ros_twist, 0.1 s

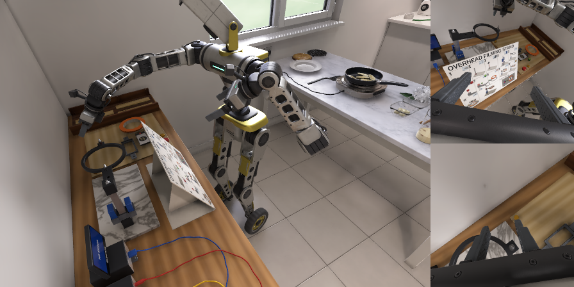R 682 -194 304, 48 -36 -80, -61 -79 -1, 46. L 328 235 445, 40 -70 -59, -84 -54 8, 110. Base. Camera 748 770 849, -47 -61 -64, -77 64 -5

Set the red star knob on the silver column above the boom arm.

right_twist: {linear: {x: 0.000, y: 0.000, z: 0.000}, angular: {x: 0.00, y: 0.00, z: 0.00}}
right_gripper: {position: 0.046}
left_twist: {linear: {x: 0.000, y: 0.000, z: 0.000}, angular: {x: 0.00, y: 0.00, z: 0.00}}
left_gripper: {position: 0.110}
cmd_vel: {linear: {x: 0.000, y: 0.000}, angular: {z: -0.44}}
